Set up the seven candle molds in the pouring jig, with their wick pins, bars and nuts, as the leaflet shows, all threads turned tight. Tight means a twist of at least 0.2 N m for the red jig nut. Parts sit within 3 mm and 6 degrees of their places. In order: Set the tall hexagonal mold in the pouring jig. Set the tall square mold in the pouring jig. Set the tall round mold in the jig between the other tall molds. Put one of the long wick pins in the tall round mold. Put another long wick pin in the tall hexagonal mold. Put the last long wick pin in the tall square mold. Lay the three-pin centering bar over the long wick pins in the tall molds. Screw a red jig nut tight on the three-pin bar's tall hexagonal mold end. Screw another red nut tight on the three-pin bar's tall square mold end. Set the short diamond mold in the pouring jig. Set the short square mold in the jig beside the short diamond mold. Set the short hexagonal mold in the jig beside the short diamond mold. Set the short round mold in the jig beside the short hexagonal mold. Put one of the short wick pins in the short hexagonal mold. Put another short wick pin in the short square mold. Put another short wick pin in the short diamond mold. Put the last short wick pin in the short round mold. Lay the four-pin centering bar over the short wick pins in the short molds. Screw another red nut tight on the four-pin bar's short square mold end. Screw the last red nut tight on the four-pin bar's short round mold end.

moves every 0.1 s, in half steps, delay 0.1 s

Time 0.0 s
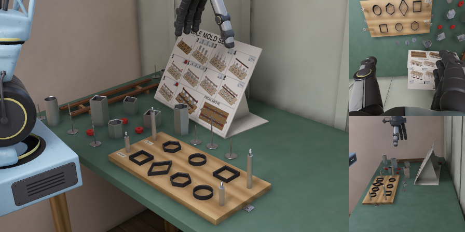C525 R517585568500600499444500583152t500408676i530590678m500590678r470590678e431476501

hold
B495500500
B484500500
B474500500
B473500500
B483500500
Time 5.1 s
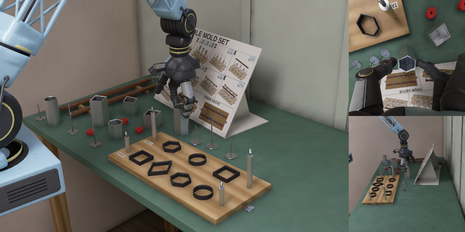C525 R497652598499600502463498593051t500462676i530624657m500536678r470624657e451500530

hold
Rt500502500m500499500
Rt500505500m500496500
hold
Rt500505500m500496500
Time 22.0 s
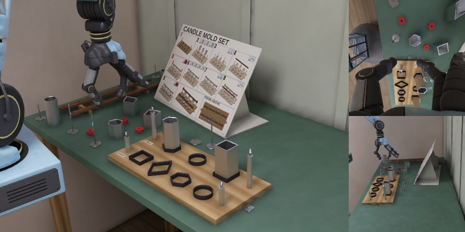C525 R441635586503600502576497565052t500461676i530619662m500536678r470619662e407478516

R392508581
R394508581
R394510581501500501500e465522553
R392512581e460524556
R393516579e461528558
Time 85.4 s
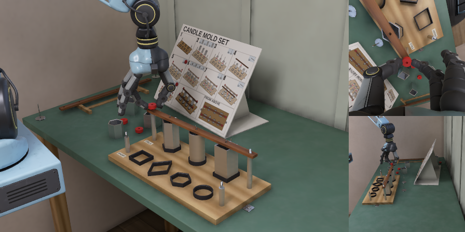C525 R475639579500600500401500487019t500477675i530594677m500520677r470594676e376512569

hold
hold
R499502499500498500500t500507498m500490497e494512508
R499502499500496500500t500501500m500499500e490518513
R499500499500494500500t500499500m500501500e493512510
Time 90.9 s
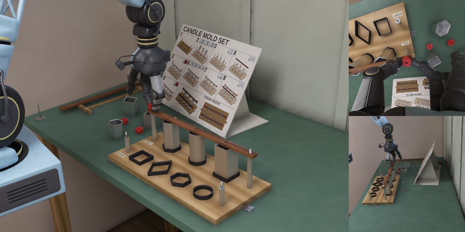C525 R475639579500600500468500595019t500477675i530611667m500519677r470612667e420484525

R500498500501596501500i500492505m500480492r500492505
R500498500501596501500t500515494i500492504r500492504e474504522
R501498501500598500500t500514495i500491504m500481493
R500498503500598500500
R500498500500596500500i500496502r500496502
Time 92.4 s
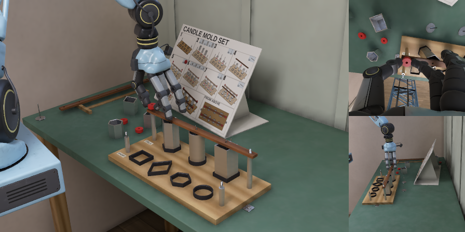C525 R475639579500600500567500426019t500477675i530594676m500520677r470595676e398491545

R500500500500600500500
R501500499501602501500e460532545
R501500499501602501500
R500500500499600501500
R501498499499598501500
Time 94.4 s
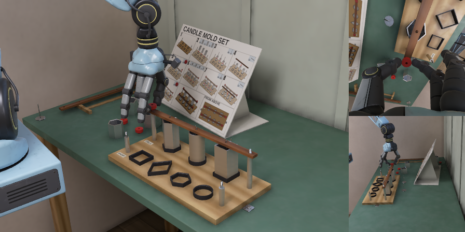C525 R475639578500600500451500413026t500474676i530594676m500523678r470595676e384502560

R500500500500402500500i500509496m500502500r500509496
R500500500500400500500t500499500i500519490m500502501r500517491
R500498500501398499500i500523486r500517490
R500498500501398499500i500518487r500516489
R501498499500398500500r500514489
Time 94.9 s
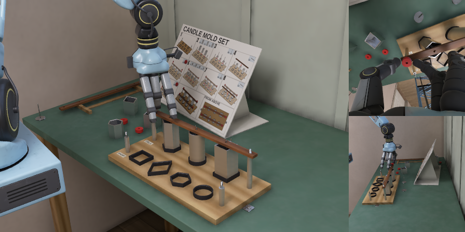C525 R475639579500600500541500409031t500471675i530611668m500526678r470609669e394493549

R501500501500398500500i500507494r500511492e533482468
R500498500501398499500r500507495
R500498500501400499500i500503497
R500500500500402500500m500501500
R501500501500402500500i500501499
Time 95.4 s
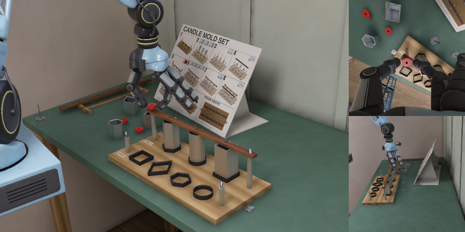C525 R476639579500600500598500479032t500471675i530623658m500526678r470624657e403488539

R499500501500402500500
R500498500500402500500
R500498500500402500500t500499501e523492480
R500500500500402500500
R500500500501402499500
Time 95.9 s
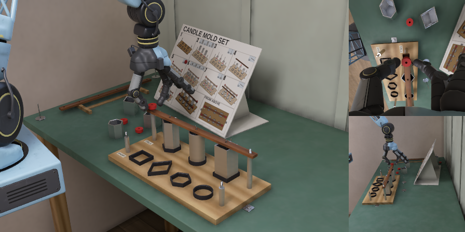C525 R476639579500600500577500564033t500471675i530625657m500527678r470624657e411485533

R500500500501402499500
R499498499500402500500r500500499
R499500499500404500500
R500500500500406500500r500501499
R500500500500406500500e517498483
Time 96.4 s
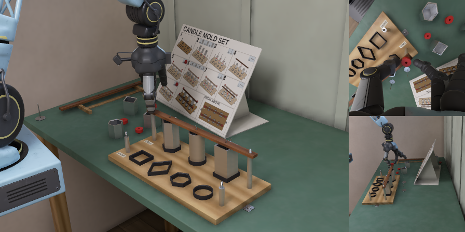C525 R475639579500600500497500600034t500470676i530624657m500527678r470623658e418484526

R500498500500406500500
R500500500500406500500
R501500499500406500500
R500500500500420500500
R499500501500456500500
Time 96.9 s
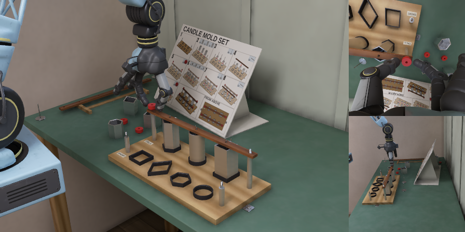C525 R475639579500600500422500562034t500470676i530624657m500527678r470625657e424483522

R500500500
hold
hold
R499500499500504500500t500503500m500498500
Rt500506500m500495500
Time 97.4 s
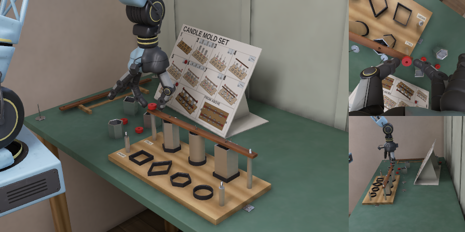C525 R475639579500600500411500546034t500470676i530624657m500527678r470625657e425483521

R499500499501506499500
R501500499501506499500t500506500m500495500
R501500499500506500500t500501500m500499500
R500500500499506501500t500506498i500497503m500491497r500497503
R500500500500506500500t500512495i500493506m500482493r500493506
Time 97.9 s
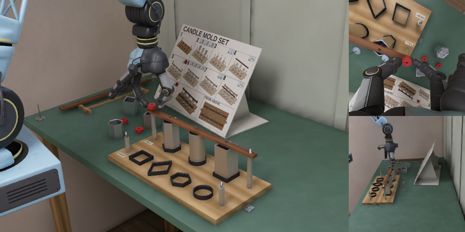C525 R475639579500600500413500550024t500475676i530624657m500523678r470625657e425483521

R500500500500512500500t500515494i500493506m500477491r500493506
R500500500500542500500i500492506m500479491r500492506
R500500500500576500500t500516494i500492506m500477491r500492506e479500518
R500498500500594500500i500492506r500492506
R500498500501598501500i500492505m500477491r500492505
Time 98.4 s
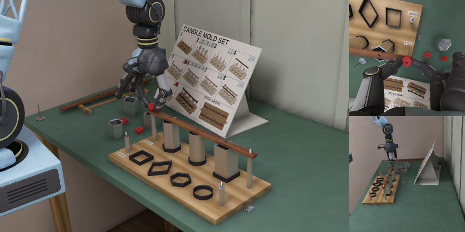C525 R475639579500600500433500574021t500477675i530615665m500521677r470615665e423483523

R500498500501596501500i500492505r500492505
R500498500500596500500i500492505r500492505
R499500501499596501500i500492505r500492505e471504525
R500498500500596500500i500493504r500493504
R500498500500596500500
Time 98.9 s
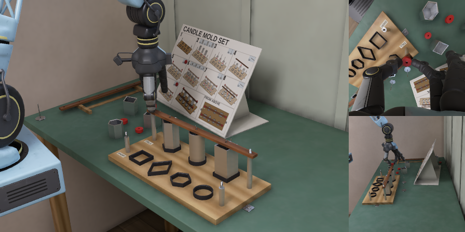C525 R475639579500600500515500599021t500477676i530603673m500521677r470603673e417484528

R501500501500596500500
R501500501500596500500
R501498501500598500500
R501498501500598500500t500515494i500499500m500479491r500499500e470508529
R501500501501598501500
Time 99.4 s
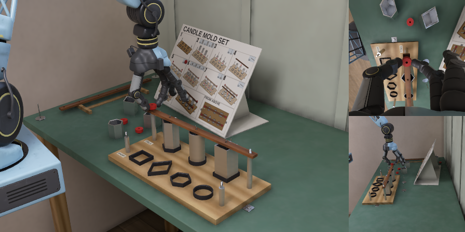C525 R476639579500600500586500550021t500477676i530598675m500521677r470599675e410485533

R501500501500600500500i500498500r500498500
R500498500500600500500t500516494i500497501m500478491r500497501
R500498500500600500500e463516533
R500500500501602501500
R501500501500602500500
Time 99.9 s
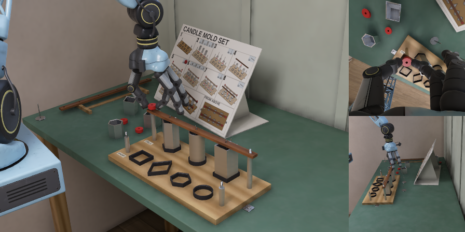C525 R475639578500600500593500462021t500476676i530595676m500520677r470595676e402488541

R501498499499600501500
R500498500499600501500e458526540
R501500499500602500500
R501500499500602500500
R501498499500602500500e458534543
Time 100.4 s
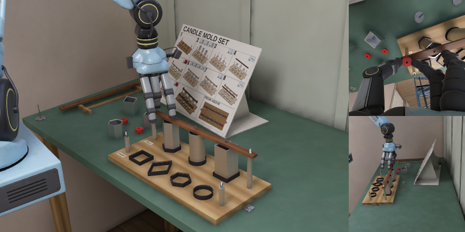C525 R475639579500600500525500403021t500476676i530595676m500521677r470595676e392494551

R501500499500600500500
R500500500500600500500
R501500499501598501500e460544545
R501500499501590501500
R499498499500558500500
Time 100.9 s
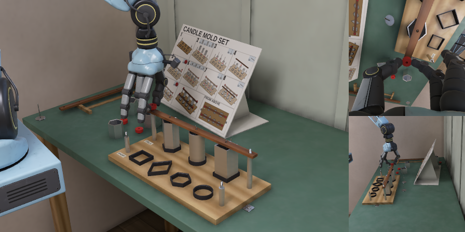C525 R475639579500600500437500422021t500476676i530595676m500521677r470595676e381504562

hold
hold
hold
R500498497500498500500t500508497m500489496
R500498497500496500500t500499500m500499500
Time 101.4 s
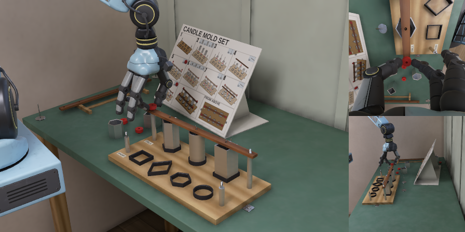C525 R475639579500600500420500440021t500476676i530595676m500520677r470595676e378508566

R500498497500494500500m500501500
R501498499500488500500
R501498499500456500500t500500499m500501500
R501498499500422500500t500499500m500501500
R501498499500404500500t500497500m500503500
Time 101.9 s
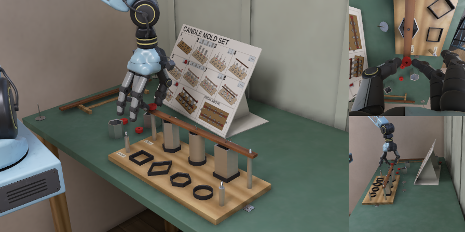C525 R475639579500600500430500429025t500474676i530595676m500522678r470595676e380505564

R500500500499402499500
R499500501499402499500i500502499r500502499e534466461
R500498500500400500500i500515492r500515492
R501498499501398499500i500517491m500501500r500520489
R501500499501398499500i500516490m500501500r500520488e539472459
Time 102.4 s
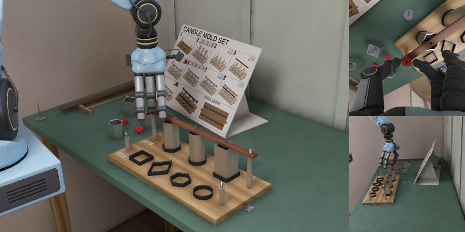C525 R475639579500600500512500401030t500472676i530599674m500525678r470599674e390495553

R500500500500400500500i500515489m500501500r500515489
R501500501500400500500i500513490m500501500r500510492
R501498501500398500500
R501498499500398500500i500505496r500505496
R500498500500398500500e531486469
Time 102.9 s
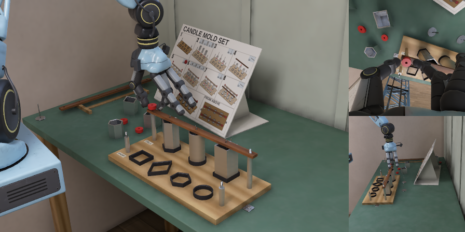C525 R476639579500600500587500451032t500471676i530622659m500526678r470622660e401489542

R500500500500400500500
R500500500500402500500r500502498
R500498500500402500500
R500498500500402500500
R500500500500404500500
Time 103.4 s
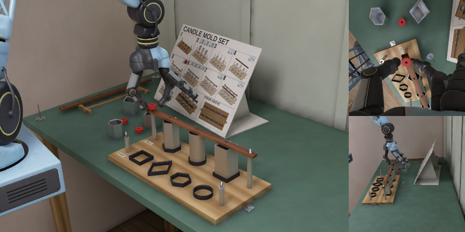C525 R476639579500600500592500540032t500471676i530624657m500527678r470623659e409486535

R500500500500404500500e523494478
R500498500500402500500
R499498499500402500500
R500500500500404500500
R500502500500404500500
